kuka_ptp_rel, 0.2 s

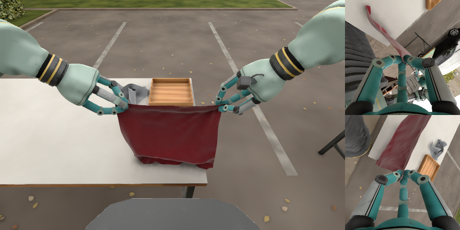R joints 127 54 -111 125 -84 62 -135, 431 -135 1109, 22 50 -84, 97 0 25, 0, tips 0 -7 148, 7 6 149, -5 6 148. L joints 93 60 -73 125 -93 74 40, 432 134 1108, 20 -64 -74, 97 0 26, 0, tips 0 10 145, 7 -5 144, -4 -4 144. Torso joints 360. Base. Head 0 45. Camera 107 0 1397, 71 0 -71, 0 -100 0

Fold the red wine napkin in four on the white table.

R: PTP_REL {A1 -1.41, A2 -0.76, A3 -0.04, A4 -2.41, A5 0.20, A6 -0.16, A7 -1.92}
R: GRIP(7.2)
L: PTP_REL {A1 -0.71, A2 -0.98, A3 -0.51, A4 -2.46, A5 -0.21, A6 -0.13, A7 -1.91}
L: GRIP(0.0)
